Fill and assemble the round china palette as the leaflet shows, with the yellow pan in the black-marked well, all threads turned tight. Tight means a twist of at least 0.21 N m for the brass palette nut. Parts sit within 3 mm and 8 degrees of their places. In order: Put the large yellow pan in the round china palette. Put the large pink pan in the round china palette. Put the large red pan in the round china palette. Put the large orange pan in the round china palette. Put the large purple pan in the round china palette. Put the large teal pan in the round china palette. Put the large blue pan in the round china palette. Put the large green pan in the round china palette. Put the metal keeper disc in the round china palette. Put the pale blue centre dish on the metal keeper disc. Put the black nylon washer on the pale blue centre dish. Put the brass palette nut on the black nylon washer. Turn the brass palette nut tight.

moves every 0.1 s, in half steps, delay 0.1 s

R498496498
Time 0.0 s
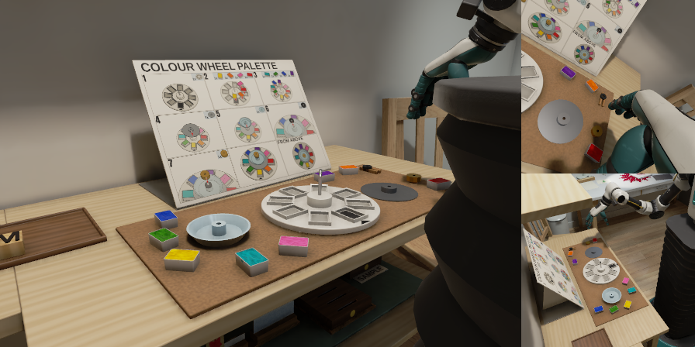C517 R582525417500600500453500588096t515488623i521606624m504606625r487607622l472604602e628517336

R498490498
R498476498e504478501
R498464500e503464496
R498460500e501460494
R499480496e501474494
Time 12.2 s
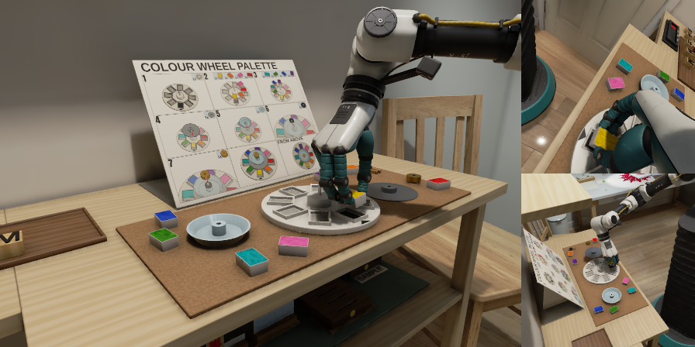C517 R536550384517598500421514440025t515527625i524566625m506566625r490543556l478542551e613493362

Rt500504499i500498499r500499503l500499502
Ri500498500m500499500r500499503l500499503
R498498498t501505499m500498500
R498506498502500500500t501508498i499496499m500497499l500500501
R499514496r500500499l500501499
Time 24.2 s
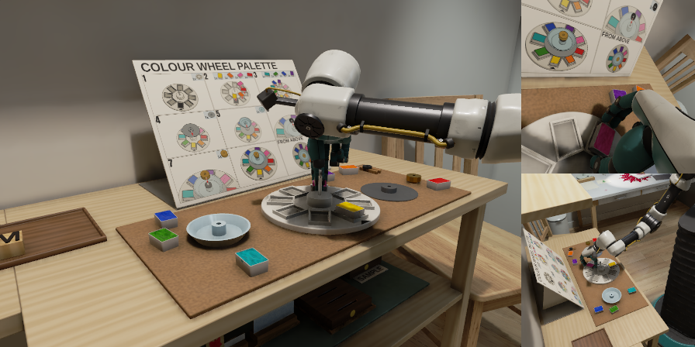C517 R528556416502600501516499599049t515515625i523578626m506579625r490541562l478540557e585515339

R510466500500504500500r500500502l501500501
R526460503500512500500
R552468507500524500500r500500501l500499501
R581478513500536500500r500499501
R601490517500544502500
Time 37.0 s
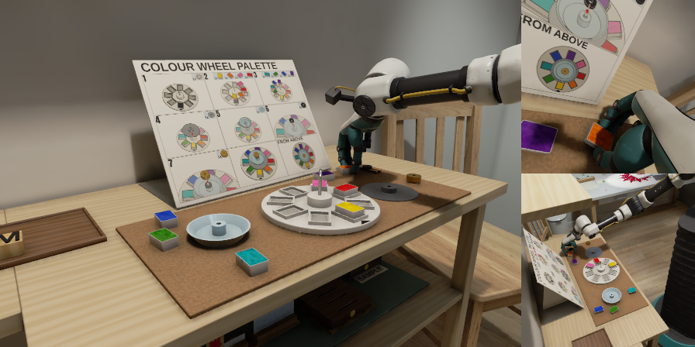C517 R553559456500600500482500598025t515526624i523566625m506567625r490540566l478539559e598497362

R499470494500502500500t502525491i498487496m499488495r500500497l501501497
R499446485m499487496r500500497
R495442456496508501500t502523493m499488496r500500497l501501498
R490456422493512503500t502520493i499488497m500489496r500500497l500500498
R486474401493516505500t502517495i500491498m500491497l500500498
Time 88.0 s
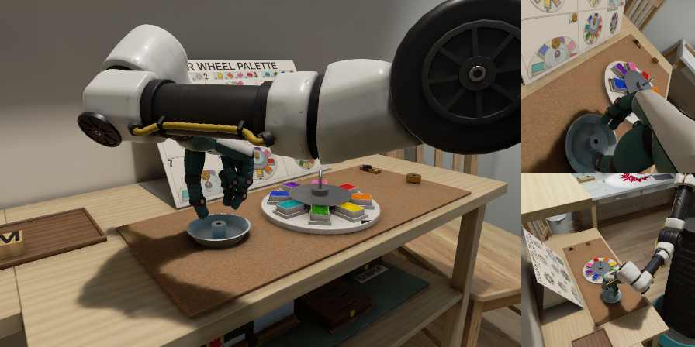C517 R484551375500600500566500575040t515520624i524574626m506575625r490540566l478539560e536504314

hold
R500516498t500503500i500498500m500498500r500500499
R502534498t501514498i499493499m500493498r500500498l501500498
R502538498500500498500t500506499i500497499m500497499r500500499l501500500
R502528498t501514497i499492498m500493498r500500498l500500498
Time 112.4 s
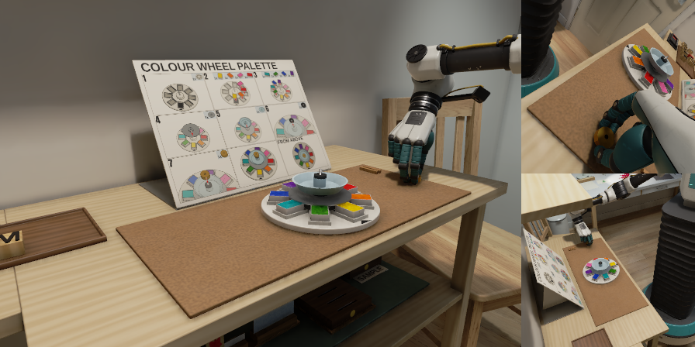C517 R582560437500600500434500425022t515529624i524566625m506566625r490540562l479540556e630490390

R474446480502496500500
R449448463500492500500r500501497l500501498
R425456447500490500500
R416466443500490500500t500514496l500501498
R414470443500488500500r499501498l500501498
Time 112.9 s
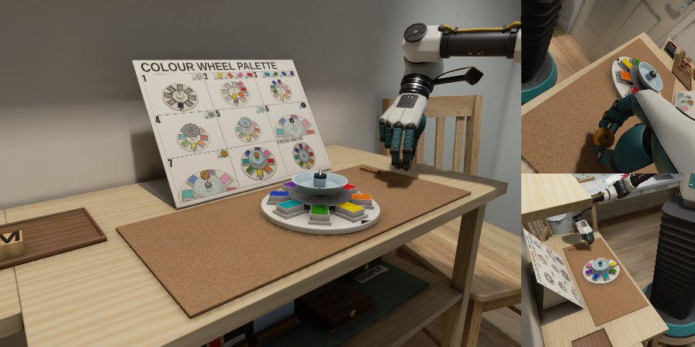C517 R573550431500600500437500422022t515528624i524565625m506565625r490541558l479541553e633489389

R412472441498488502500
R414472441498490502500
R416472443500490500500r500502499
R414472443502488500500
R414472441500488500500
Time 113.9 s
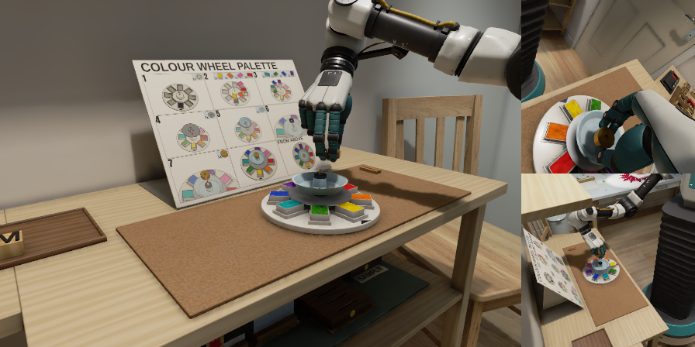C517 R529538402500600500454500411022t514528624i524565625m506566625r490543556l478542551e596501374

hold
R499498496
hold
hold
R502502498498500500500
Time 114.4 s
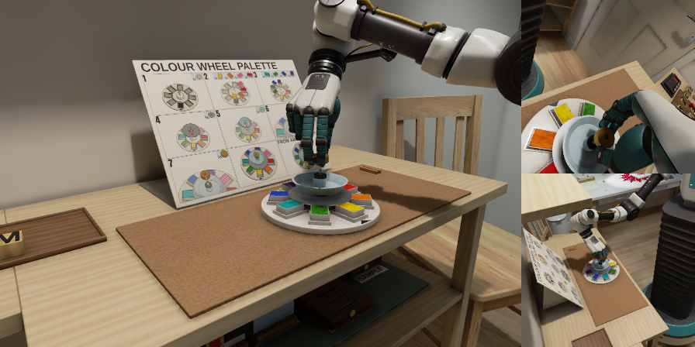C517 R525539400500600500455500411022t514528624i524565625m506566625r490543556l478542551e591501372

R504506499496500499500
R504508501
R502508498
R502508498
R503508497
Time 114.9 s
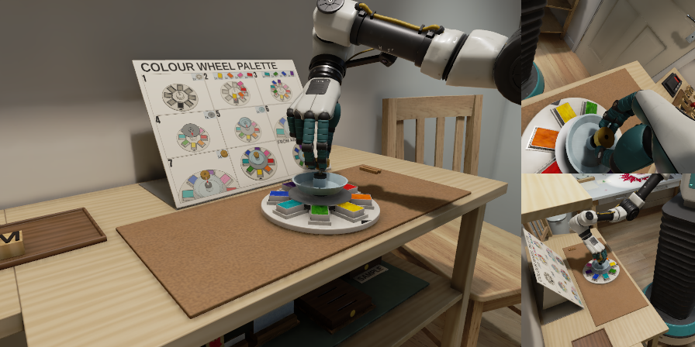C517 R526541400501600498455498411022t514528624i524565625m506566625r490543556l478542551e591501372

R500504498
hold
hold
R502498498500512500500
R503498497500524500500
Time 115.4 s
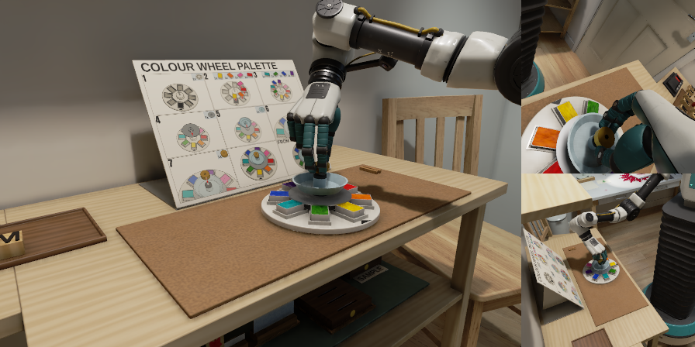C517 R526543400500600498455498411022t514529624i524565625m506566625r490543556l478542551e591501372

R503498497500544500500
R503498497500562500500
R503498497502586500500t503514497
R503498497502604500500
R501498494500612500500
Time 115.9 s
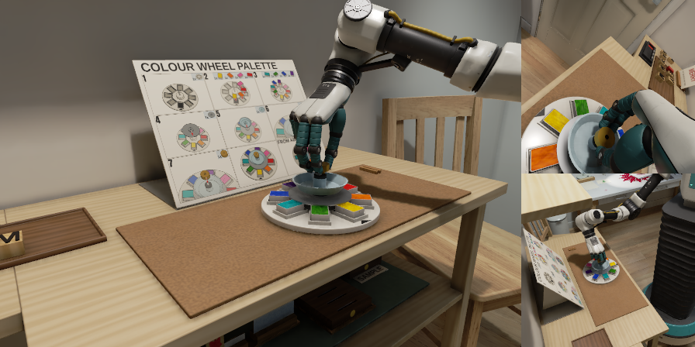C517 R526543400500600498421499439022t514529624i524565625m506566625r490543556l478542551e605507370

R501498494500612500500
R499498494500612502500
R499498494502610500500
R499498494502610500500
R499498496502608500500
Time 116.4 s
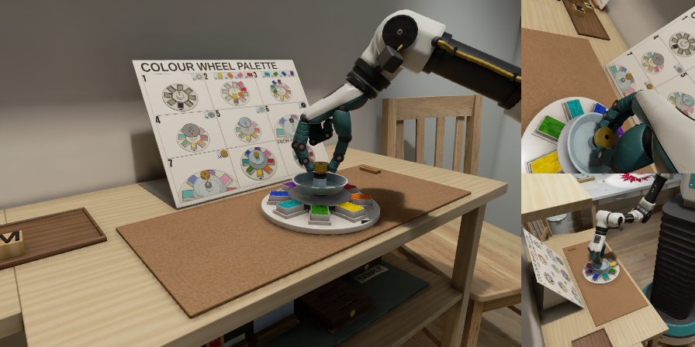C517 R526543400498600499409499541022t514529624i524565625m506566625r490543556l478542551e610520346

R499498496500610500500
R499498496500612498500
R497498495500614498500
R497496495502614498500
R497496495502616498500
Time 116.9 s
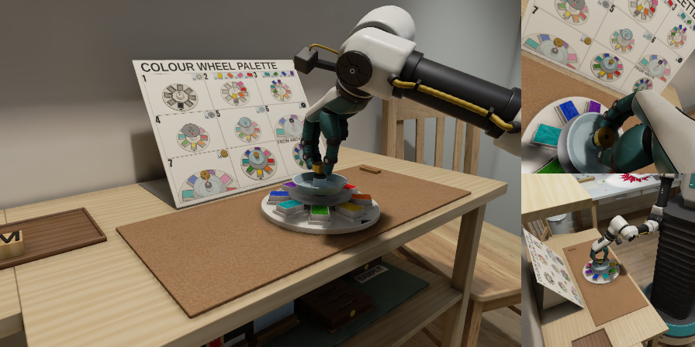C517 R526543399498600500473499596022t514529624i524565625m506566625r490543556l478542551e595519331

R497496497500614498500
R497496497500604500500
R497496497500588500500
R498496498500556498500t504514496i498492498
R498496498500526498500
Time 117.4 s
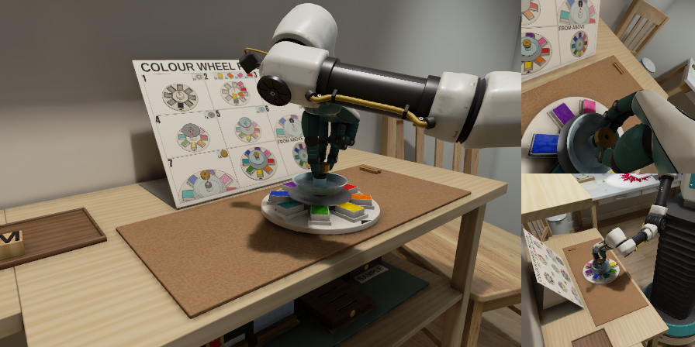C517 R525543400499600502561498579022t514529624i524565625m506566625r490543556l478542551e576509334

R499496496500506500500
hold
hold
R500496498498498500500t502511497i499493498m500493498
R500498500498496500500t501505499i500497499m500497499
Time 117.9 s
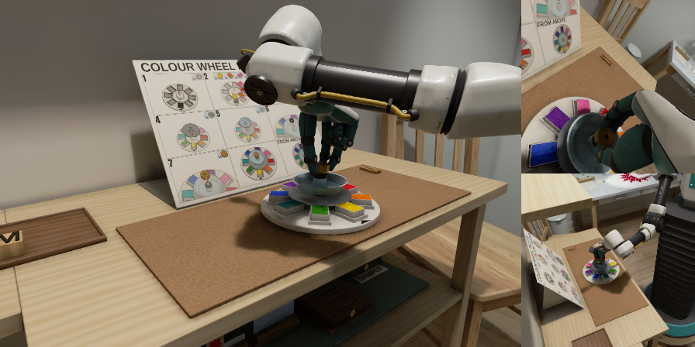C517 R525543400500600502569498572022t515529624i524566626m506566625r490543556l478542551e574508336

R502498500498486500500t500499500i500501500m500501500
R504498501496470501500t500498500i500503500m500503500
R504498499498438502500t500496500i500505500m500505500
R502498498500410500500t500495500i500505500m500505500r500498504l500499503
R503496497500396500500t500495500i500503500m500502500
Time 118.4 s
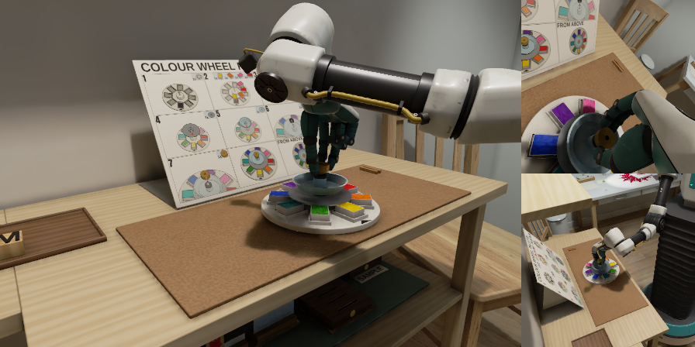C517 R525543400500600500543500590031t515525625i524570625m506570625r490543556l478542551e582513332

R502496498500394500500t500498500r500498507l501498506
R502496498502392500500r500500504
R500498498502392500500r500500504l500500503
R500496498500394500500l500500502
R500496498500394502500r500500502
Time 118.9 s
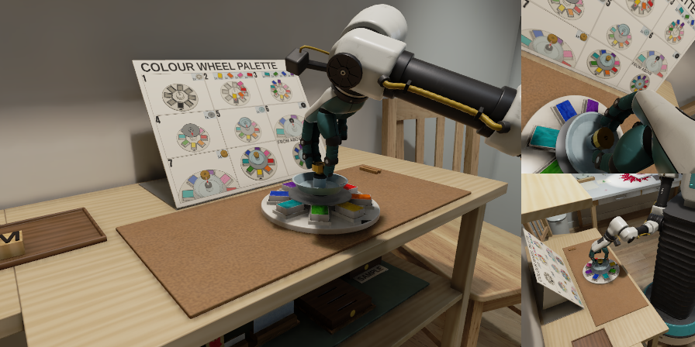C517 R526543400501600500451500587035t515522625i524572626m506571626r490541563l478540558e600520335

R500496498500392502500
R501498496498392502500r500499501l501500501
R501498496498392500500r500499501
R500496498498392500500
R500496498498392500500
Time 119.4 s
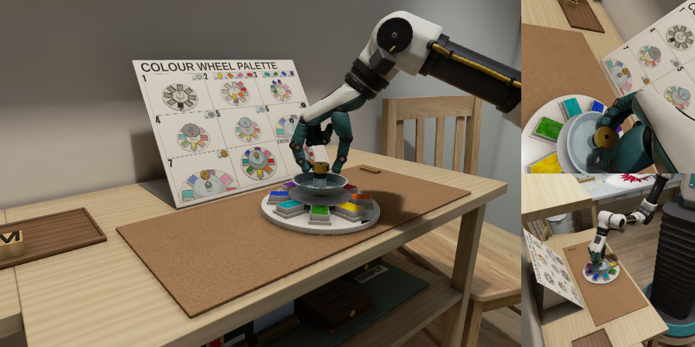C517 R526543400501600501402501521035t515522625i524572626m506571626r490540565l479539559e612518354

R500496498498394502500
R498496498498394502500
R500494498498394500500
R500494498498404500500
R500494498498422500500
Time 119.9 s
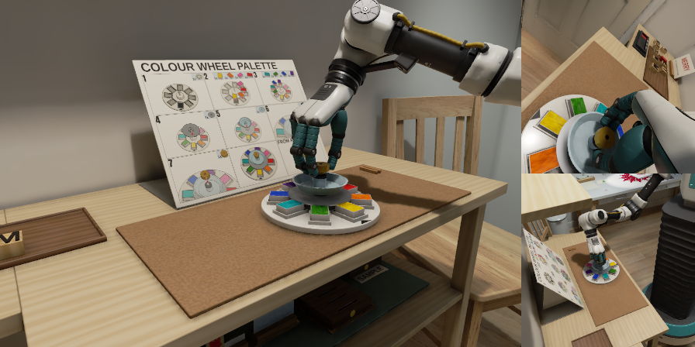C517 R526543400500600501426501433035t515522625i524572626m506571625r490540566l479539559e603507370

R501494496498452498500
R503494497498482498500
R503496497
hold
Rt500506500i500495500m500495500
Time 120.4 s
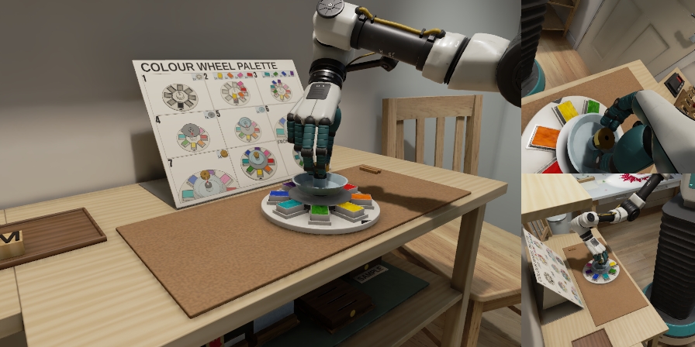C517 R526543400500600500456500410035t515522625i524572626m506571626r490540566l479539559e592502371

hold
Rt500506500i500494500m500494500
Rt500501500i500499500m500499500
Rt500507498i499498499m500497498r500500499l500500499
Rt501512496i499495498m500495497r500500497l500500497
R500498498500504500500t501515495i499494498m500494497
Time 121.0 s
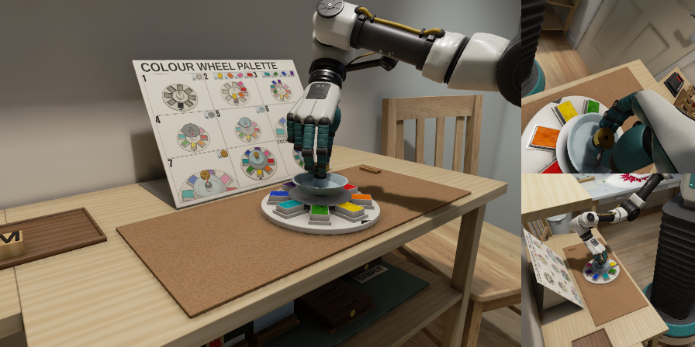C517 R526543400500600500456500410026t515526625i524567625m506567625r490540565l479539559e591502371

R500496498502522500500t501514496m500494498r500500497l501500497
R500496498502546500500i499494499r500500497
R501496496502574500500t501513497l501500498
R500496498500594500500m499493498r500500497l500500498
R500496498500604502500
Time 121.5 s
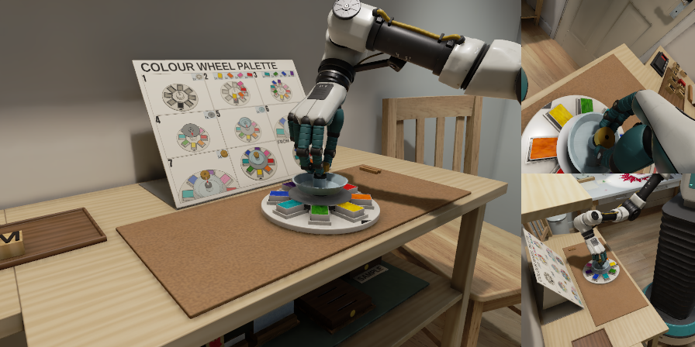C517 R526543400501600500425501434023t515528624i523566625m507566625r490540561l479539555e605508369

R500496498500604502500r500501497l500500498
R500496498502604500500
R498498498502604500500
R498498498500606500500r499501499l500501499
R498496498500606500500
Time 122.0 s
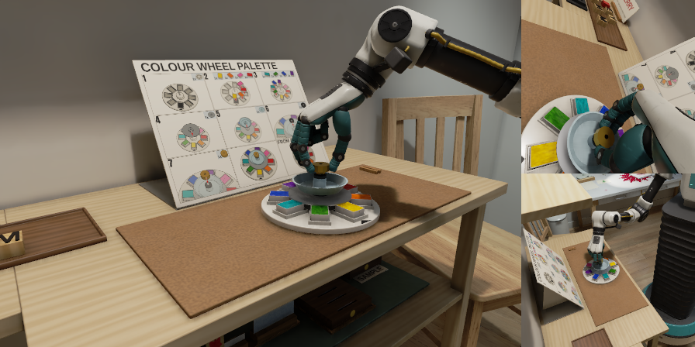C517 R526543400500600500401500511023t515528624i523566625m506565625r490541557l479540553e613516357

R498496498500604498500
R498498498500606498500m500495498r500501499l500501499
R498498498502606498500
R500496498502606498500
R500496498501604496500
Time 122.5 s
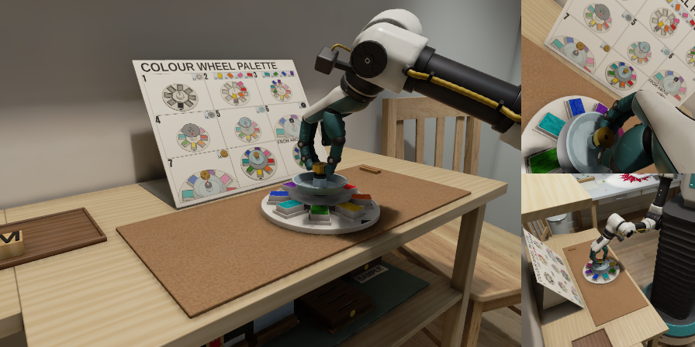C517 R526543400499600499451500587023t514528624i523566625m506565625r490542556l478541551e600520334

R498498500498606498500
R498496500500606498500
R500496498500604498500
R500496498500594498500
R500496498500578498500
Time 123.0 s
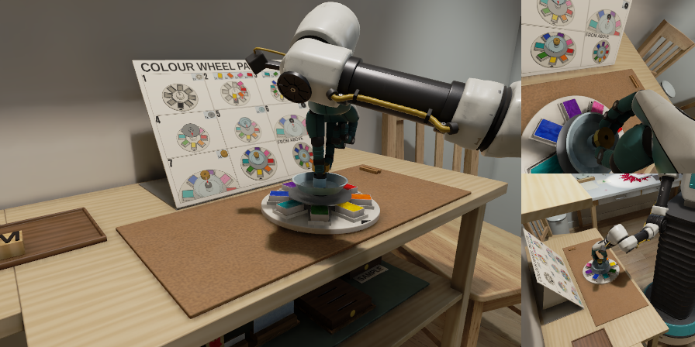C517 R526543400499600500540500592023t514528624i523565625m505565624r490542556l478541551e581513332

R502496498500548498500
R502496498498518500500
hold
hold
Rt503511498i500496499m500497499r500501500
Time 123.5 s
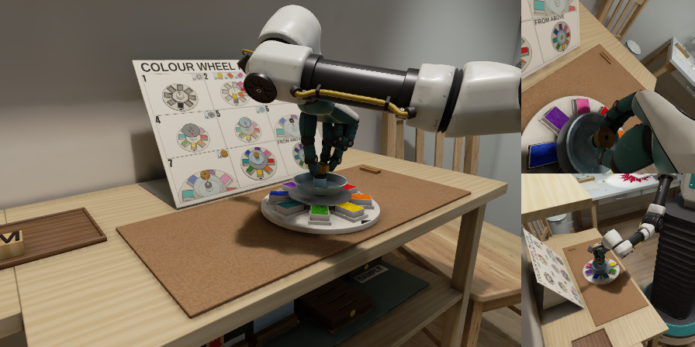C517 R526543400500600500570500571023t513528624i523565625m505565625r490542556l478541551e573507337

R502496500500496500500t501504500i500499500m500499500
R502496500500484500500t500499500i500501500m500501500r500499500
R502496498500468500500t500497500i500504500m500503500r500499500
R500498498500438500500t500497499i500505500m500505500
R501500496500410500500
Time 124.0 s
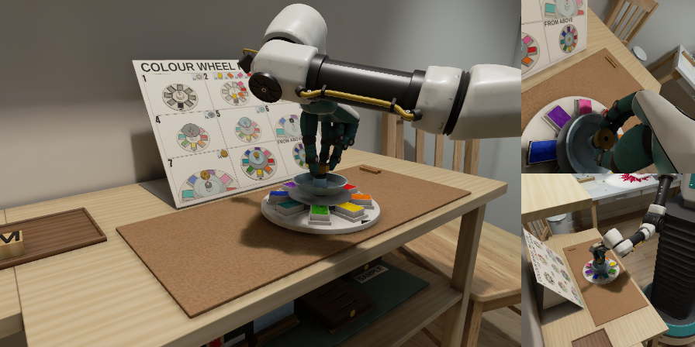C517 R526543400500600500558500581029t513524625i524568625m505567625r490542556l478541551e578511334

R503498497500394500500m500502500
R503496497500392500500i500501500m500501500r500499502l500499502
R500496498502392500500t501499500r500499506l501498505
R498498498502392500500m501501500l500499504
R500498498500394502500
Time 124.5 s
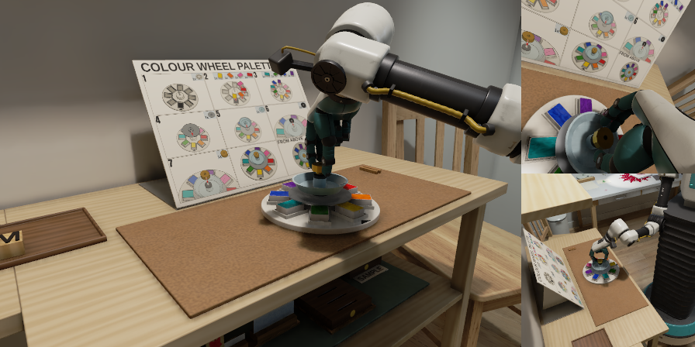C517 R526543400501600500479500598033t514523624i524571625m505570625r490541559l478540553e593518331

R500496498498392502500r500500502l500500502
R500496498500390502500r500500502
R499496496500392502500r500500502
R499498496498394500500r500500502l500500502
R499496496498392500500r500500502
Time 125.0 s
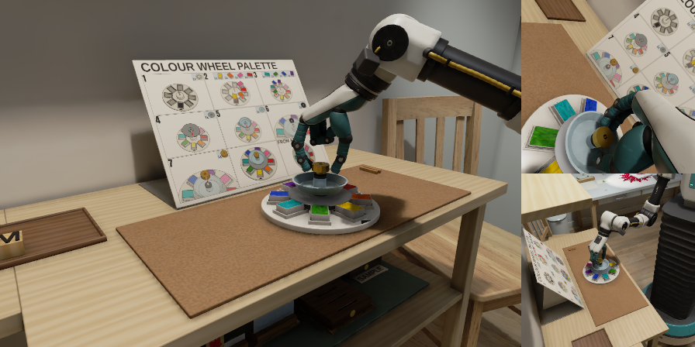C517 R526543400500600501408500539034t514522624i524571625m506571625r490541564l478540557e610519349

R500496498498390500500
R500496498496392499500l501500501
R500496498496392499500
R500496498496394501500
R500494498498404502500
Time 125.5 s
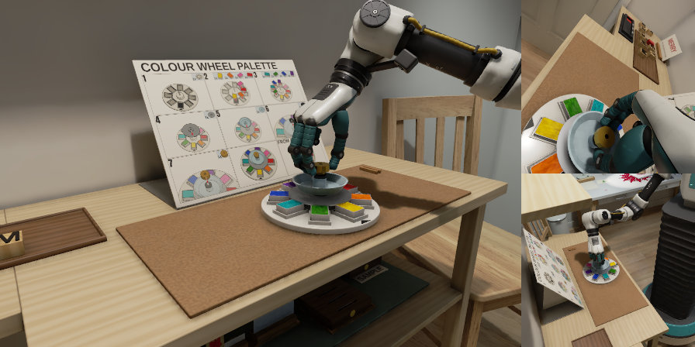C517 R526543400501600501415501447034t514522624i524571625m506571625r490541566l479539559e606509368

R499494496498422500500
R499494494498452500500
hold
hold
R502496498
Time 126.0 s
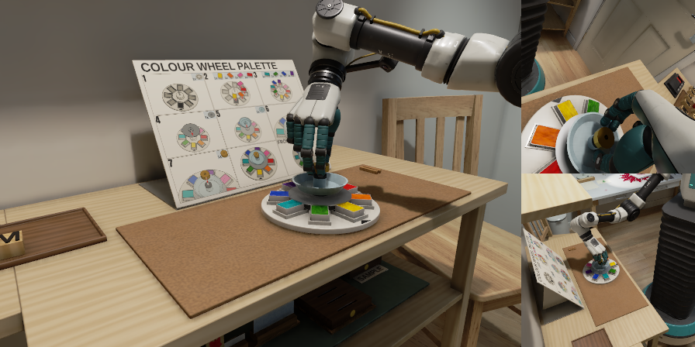C517 R525543400500600500457500410034t514522624i524571625m506571625r490541566l479540559e592502371

hold
hold
Rt501504500i500495500m500496500
hold
Ri500495500m500496500
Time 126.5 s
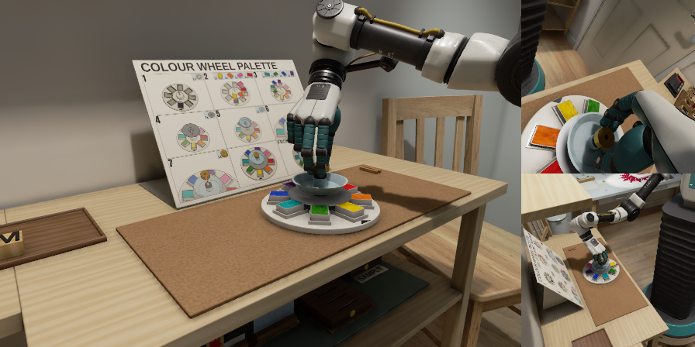C517 R526543400500600500456500410030t515524624i524568625m506569625r490541566l479540559e591502371

Rt500503501i500498500m500496501
Ri500500499
Rt500501500i500498500m500500499
Rt501506498i499495499m500498498r500500499l500500499
Rt501511497i499492499m500495498r500500497l500500497
R502496498500512500500i499493498m500495498
R502496498500532500500t501511497i499492498m500494498r500500497l501500498
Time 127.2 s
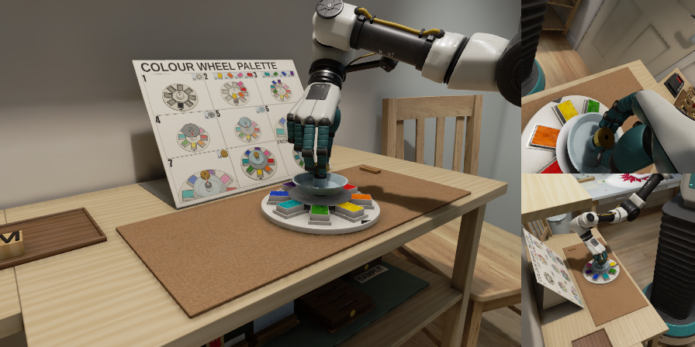C517 R526543400500600499454499411023t515527624i524565626m506565625r490541563l479540557e592502371

R502496498502560498500r500500497l501501498
R502496498502584498500t502513497i499492498m499493498l501501498
R502496498502600500500r500500497l500500498
R500496498500606502500i498491498l500500498
R500496498500608502500r500501497l500500498
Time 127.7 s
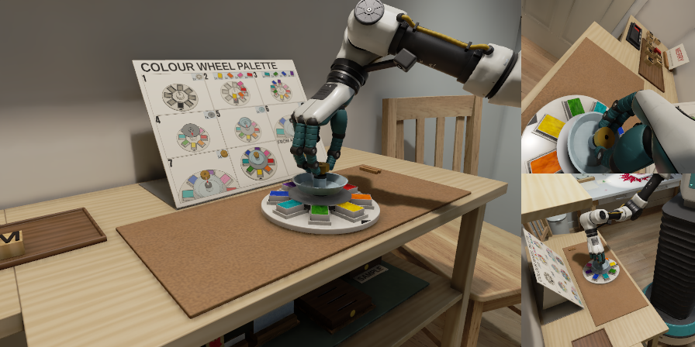C517 R526543400501600500406500465023t515528624i524565626m506565625r490540559l479540554e610511366

R500498498502606500500
R500498498502606500500l500501498
R500496498502606500500r499501498
R500496498502604498500
R500498498500606498500
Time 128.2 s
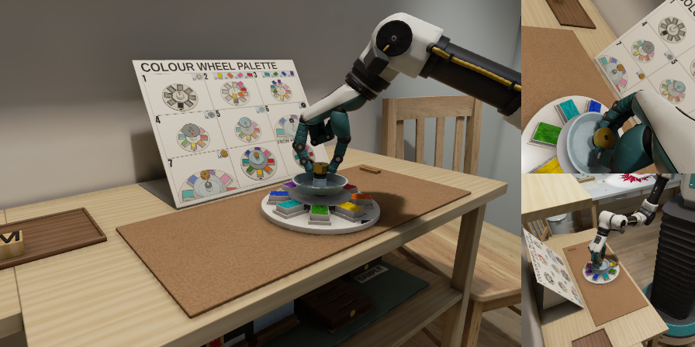C517 R526543400499600499411500546023t515527624i524565626m506565625r490542556l479541551e611519350

R500496498500608498500
R500496498500608498500
R500498498502606498500
R500496498502606498500
R500496498500606498500
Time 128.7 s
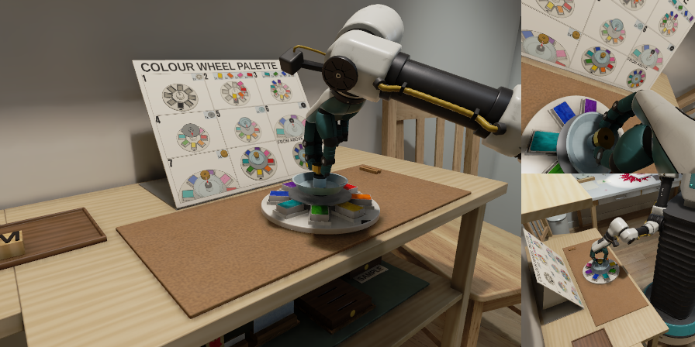C517 R526543400499600500486500599023t515527624i524565626m506564625r490542556l478541551e594519331

R500496500500606498500
R500496498500600498500
R500496498500588498500
R502496498500562500500
R502496498500530500500
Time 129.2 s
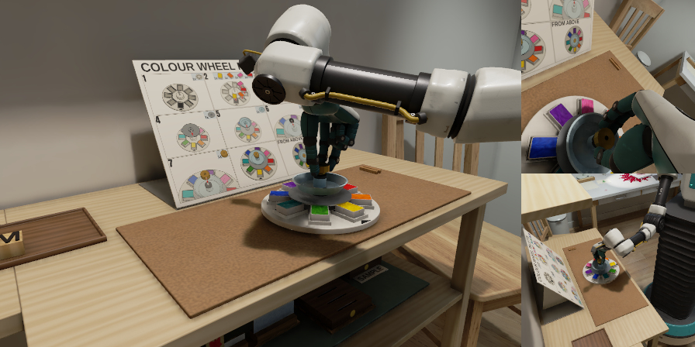C517 R526543400500600500568500574023t514527624i524564626m506564625r490542556l478541551e574508336

hold
hold
Rt501511497i499495498m500496498r500501500
R500496498500496500500t500504499i500498499m500499499
R500496498500486500500t500499500i500501500m500501500r500499500
